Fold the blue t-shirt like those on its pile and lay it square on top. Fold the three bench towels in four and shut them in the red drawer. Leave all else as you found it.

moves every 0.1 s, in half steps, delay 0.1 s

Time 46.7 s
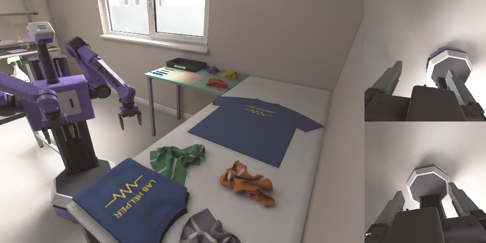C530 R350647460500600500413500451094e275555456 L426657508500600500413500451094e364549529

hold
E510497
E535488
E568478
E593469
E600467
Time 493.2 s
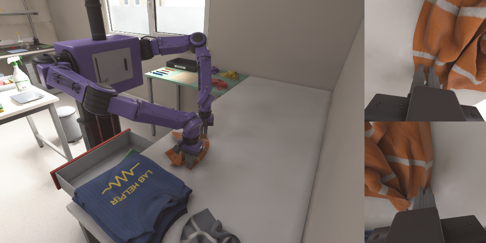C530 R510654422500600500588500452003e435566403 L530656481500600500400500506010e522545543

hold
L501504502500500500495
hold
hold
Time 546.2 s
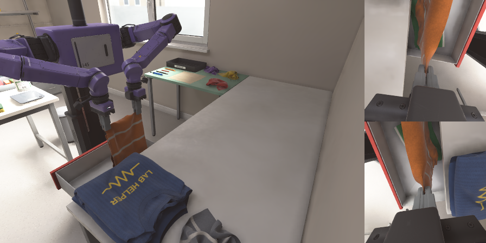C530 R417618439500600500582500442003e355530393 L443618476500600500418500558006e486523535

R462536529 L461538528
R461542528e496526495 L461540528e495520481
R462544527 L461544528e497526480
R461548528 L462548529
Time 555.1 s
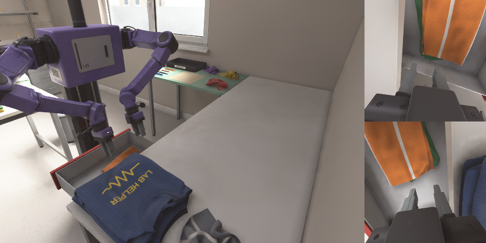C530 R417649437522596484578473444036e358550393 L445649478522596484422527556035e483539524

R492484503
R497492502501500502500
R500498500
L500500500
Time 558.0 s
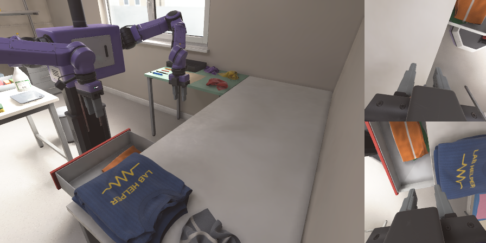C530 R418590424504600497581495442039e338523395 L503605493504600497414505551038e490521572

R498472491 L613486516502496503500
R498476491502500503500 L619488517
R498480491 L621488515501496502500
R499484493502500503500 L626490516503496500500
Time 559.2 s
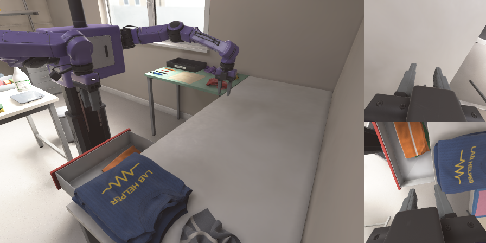C530 R417583421500600499582499442039e337521395 L557601500499600500411499546038e493532553

hold
hold
B500500499
B500500491
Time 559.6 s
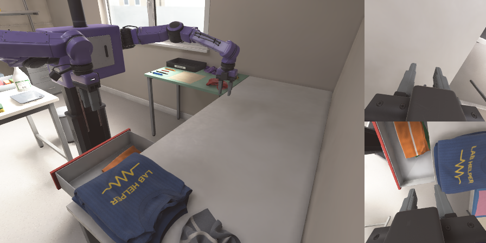C530 R417583421500600499582499442039e337521395 L557602500500600500411500546038e493532553

B500500477
L498498497 B500500459
R495500497 L495498494 B500500444
R493500495503502500500 B500500434
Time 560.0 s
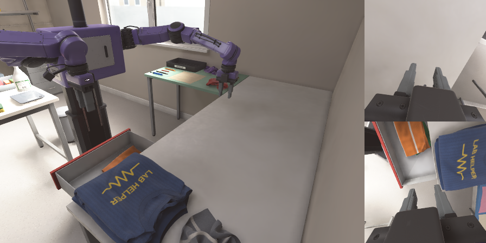C530 R409583418500600499577500436039e324521399 L554602486500600500415500553038e495532540

L497498494 B500500428
B500500428
L500500500 B500500431
B500500440
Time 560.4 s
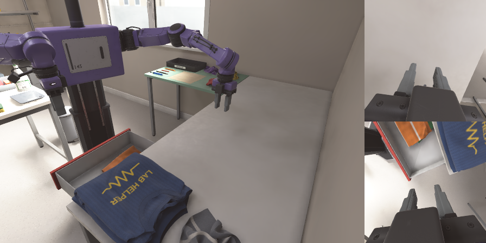C530 R386583412500600501561500421039e299521412 L542601448500600500428500569038e495532513

R502500501 B500500452
L502500504 B500500467
R503500502 L504500505 B500500483
B507500491
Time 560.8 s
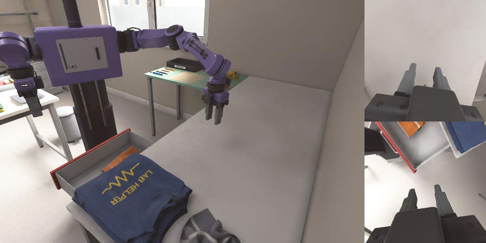C530 R371583411500600501551500414039e288521420 L531601426500600500437500578038e494532500

R505500503 L504500505 B520500485
B536499472
R502506488 L502508488 B549498460
L497508483 B557498455
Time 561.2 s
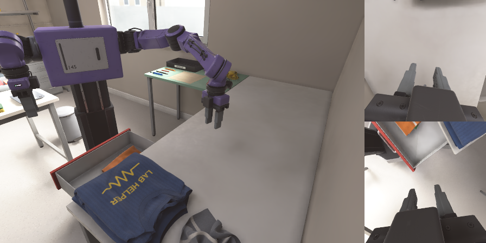C530 R370582404500600500546500411039e287521414 L530601411500600499442501581038e498532481

B557498455
B550498460
B539499468
B523499482
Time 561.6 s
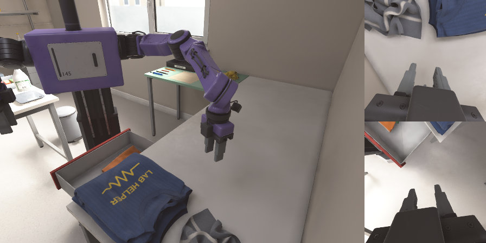C530 R365583382500600501534501406039e284521406 L524602369500600501452499588038e501532447

R501494509498498499500 L503494511
hold
R501496509
hold
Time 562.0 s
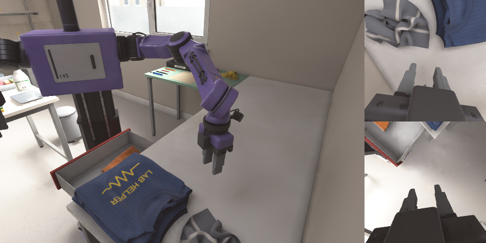C530 R364583380500600500533500406039e283521405 L523601364500600500454500589038e501532444

hold
hold
hold
hold
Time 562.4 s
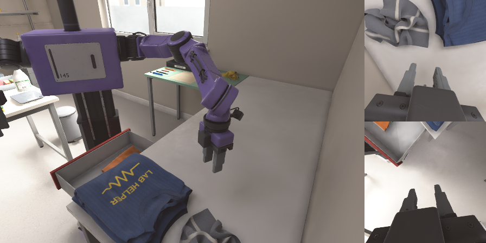C530 R364583379500600500533500406039e283521405 L523602364500600500454500589038e501532444

hold
hold
hold
L498500493
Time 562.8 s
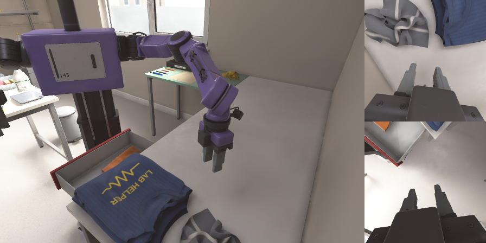C530 R364583380500600500533500406039e283521405 L523601365500600500454500589038e501532444

L497500489
L496500486
L498500485
L497500484
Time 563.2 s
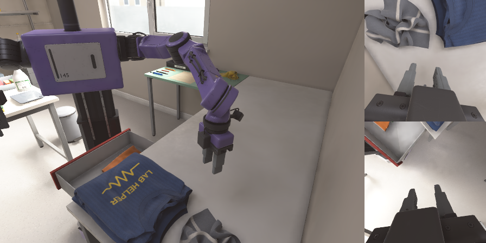C530 R364583380500600500533500406039e283521405 L523602363500600500454500589038e499533442

L497502484
L497502484
L498500487
hold
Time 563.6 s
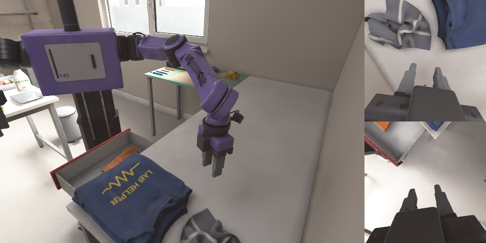C530 R364583380500600500533500406039e283521405 L522602360500600500454500589038e496535438

L499500496
hold
hold
hold
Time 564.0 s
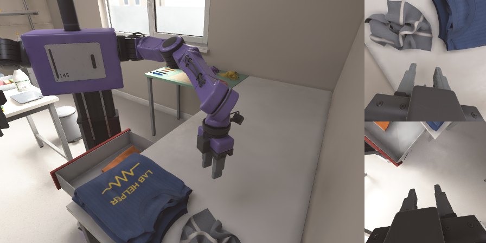C530 R364583380500600500533500406039e283521405 L522602359500600500454500589038e495536437

hold
R500506500e500506500 L500504500e502506501
R500518500e500518500 L500516500e502518501
R500532500e500532500 L500532500e502532501
R500544500e500542500 L500546500e500542500
R500556500e500548500 L500558500e500550500
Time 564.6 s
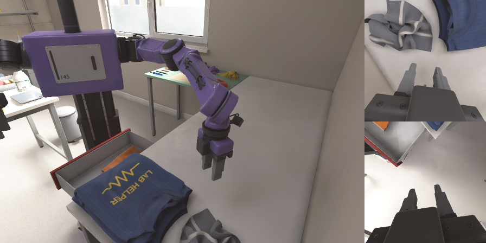C530 R364587380500600500533500406039e283526405 L522605359500600500454500589038e495541438

R500558500e500552500 L500558500e500552500
R500554500e500552500 L500554500e500552500
R500548500e500550500 L500548500e500550500
R500548500e500550500 L500548500e500550500
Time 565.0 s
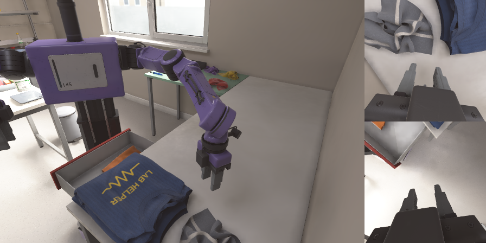C530 R364597380500600500533500406039e283535405 L522616359500600500454500589038e495550437

R500550500e500550500 L498550499e500550500
R500552500e500550500 L500552500e500550500
R500548500e500548500 L500548500e500548500
R500546500e500548500 L500548500e500548500
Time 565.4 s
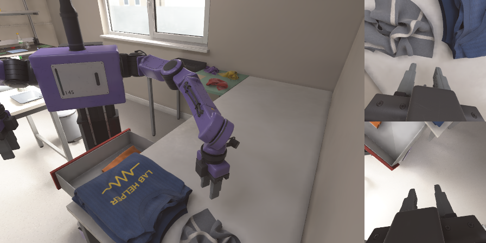C530 R364607380500600500533500406039e283544405 L522626359500600500454500589038e495559437

R500546500e500548500 L500546500e500546500
R499548502e500548500 L499548502e500548500
R500548500e499548502 L500548500e502548501
R500548500e500550500 L500548500e502550501
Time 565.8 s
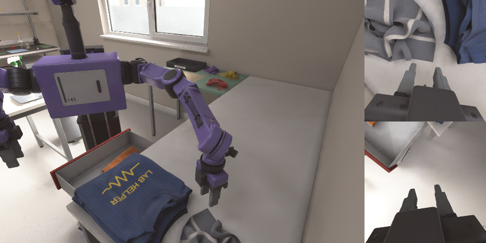C530 R364614380500600500533500406039e283553405 L522633359500600500454500589038e495568437

R500546500e500548500 L500544500e500546500
R500544500e500546500 L500544500e500546500
R500538500e499544502 L500538500e500542500
R500528500e499538502 L500528500e501536503
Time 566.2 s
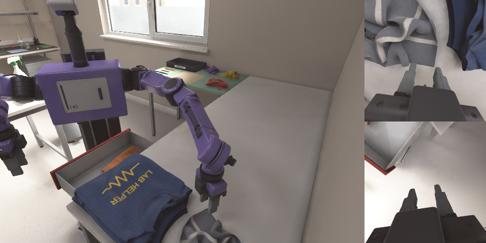C530 R364623380500600500533500406039e283561405 L522641359500600500454500589038e495576437

L500514500
hold
hold
R499502502 L499502502
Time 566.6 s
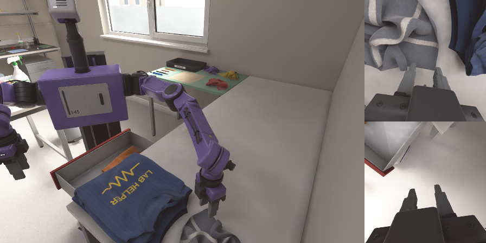C530 R364625380500600500533500406039e283564405 L522644359500600500454500589038e495578438

hold
hold
L500504500
L500508500
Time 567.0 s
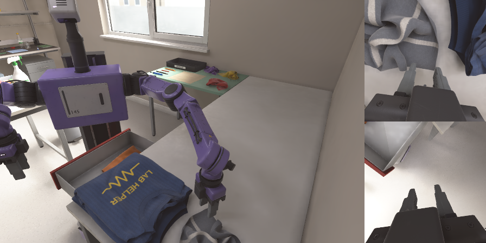C530 R364625380500600500533500406039e283564405 L522644359500600500454500589038e495578438

L500516500
L500522500
L501528498
L501532498
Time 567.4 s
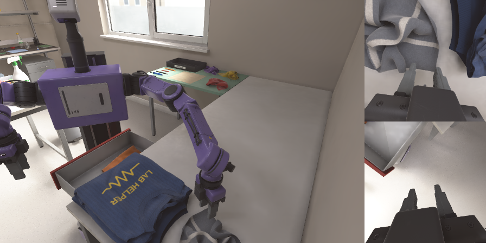C530 R364625380500600500533500406039e283564405 L522647359500600500454500589038e494580437

L501532498
L500532500
L500530500
L501526498
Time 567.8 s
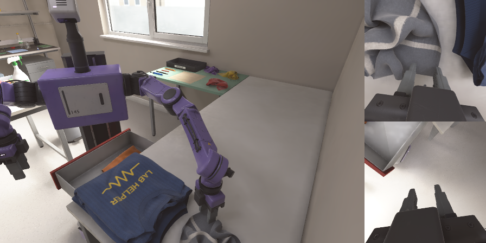C530 R364625380500600500533500406039e283564405 L522653359500600500454500589038e493583436

L501522498
L499516497
L500508500
hold
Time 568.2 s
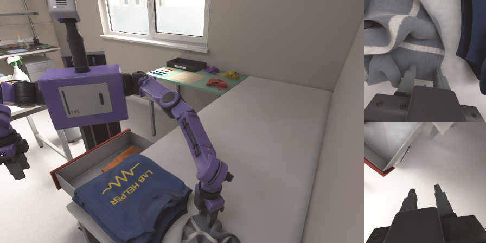C530 R364625380500600500533500406039e283564405 L522656358500600500454500589038e492586435

hold
hold
L502504501500500500494
hold
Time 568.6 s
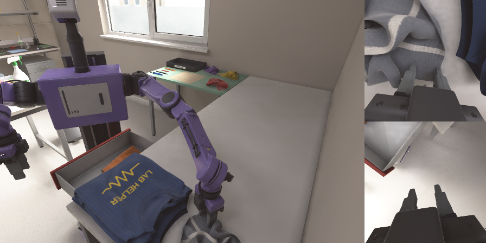C530 R364625380500600500533500406039e283564405 L522656358500600500454500589032e492585435

hold
hold
L500504500500500500494
hold
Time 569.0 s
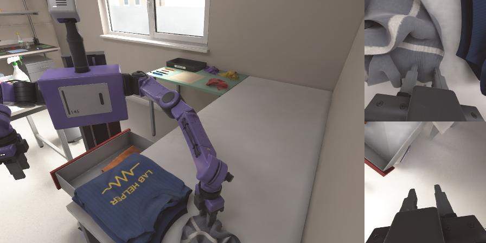C530 R364625380500600500533500406039e283564405 L522656358500600500454500589026e492586435

hold
hold
L500504500500500500495
hold
hold
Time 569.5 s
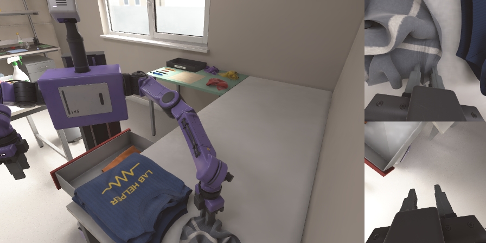C530 R364625380500600500533500406039e283564405 L522656358500600500454500589022e492585435

hold
L502504501500500500494
hold
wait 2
L500504500502500501494
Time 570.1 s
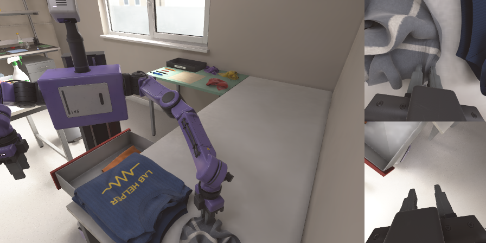C530 R363625380500600500533500406039e283564405 L522656358500600500454500589016e492585435

hold
hold
hold
hold
